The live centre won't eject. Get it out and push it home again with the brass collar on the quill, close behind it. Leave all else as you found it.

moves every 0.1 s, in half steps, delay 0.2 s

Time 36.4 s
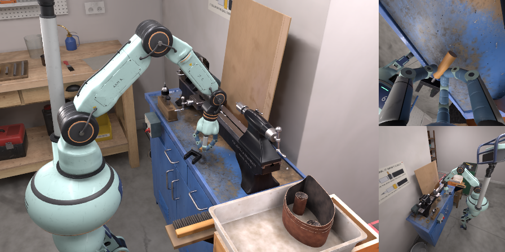C531 R519708556485599499577511437010t500482645i506509641m496509641e475582531

R495440488494466497500
R489426480492442494500
R490422477488426492500
R494428476483420494500
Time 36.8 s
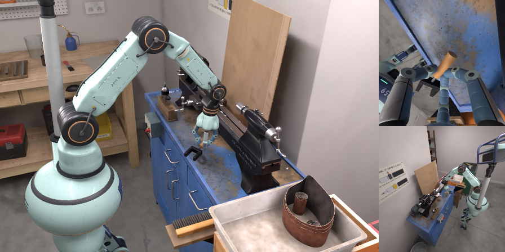C531 R519698555487599494587508452010t500482645i506509641m496509641e468575529

R501432477480416496500
R505436479480418499500
R509436483479418501500
R515434486477416502500
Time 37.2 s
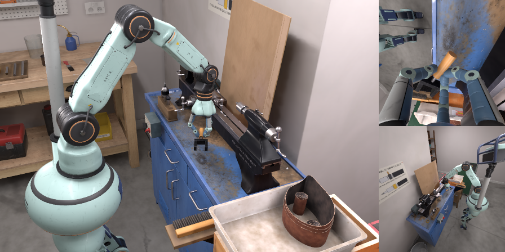C531 R518683549500598479600502509010t500482645i506509641m496509641e458567527

R520430489476416506500
R526428492473418509500
R531426495470418514500
R534426498467420517500
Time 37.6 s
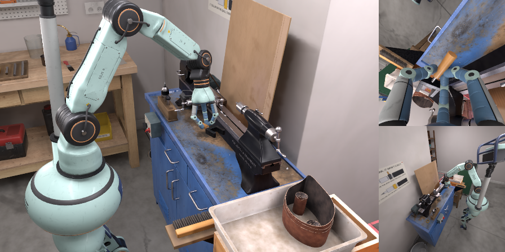C531 R522669546515594468576510565010t500482645i506509641m496509641e451562525

R540428501465424521500
R541430503462424527500
R539440504459430530500
R541444503455430531500
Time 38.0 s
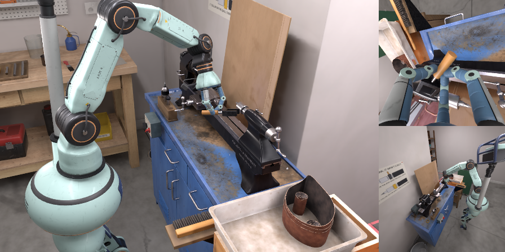C531 R530653545524587458524537590010t500482645i506509641m496509641e450562526

R538452503454436532500
R538456503451440532500t500529481
R537462504449446533500
R535464506446450533500
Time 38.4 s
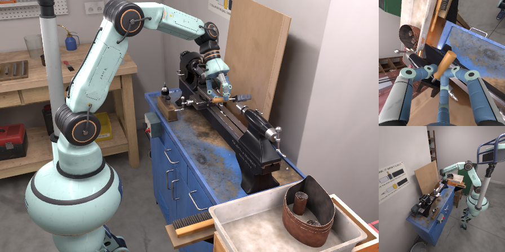C531 R539641545528578444469563571010t500482645i506509641m496509641e455567531

R534466507446454533500
R531468510445458535500
R529470511442464537500
R529470511441468539500
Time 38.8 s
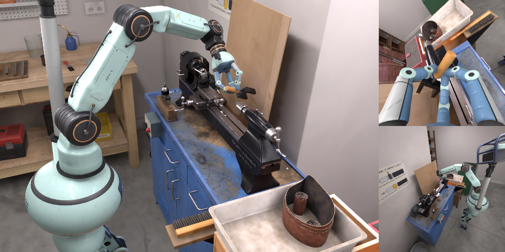C531 R547633546534560428432569525010t500483645i506509641m496509641e461574539

R528472512441472539500
R525476512442476540500
R522484512439482543500
R519496512440488542500
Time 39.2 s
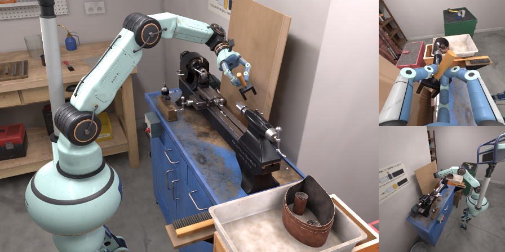C531 R553626548538536415413546481010t500483645i506509641m496509641e466583546

R518522511449492536500
R512542508462496527500
R506532503478498515500
hold
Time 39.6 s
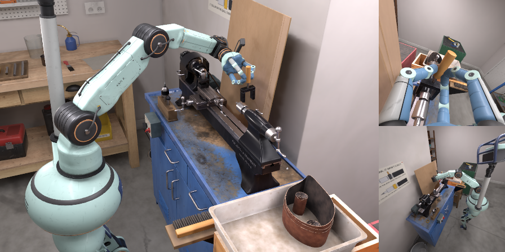C531 R557627550538512408408507462010t500483645i506509641m496509641e472594553

R499500499
hold
R500502500501500499500
R500506500504502499500
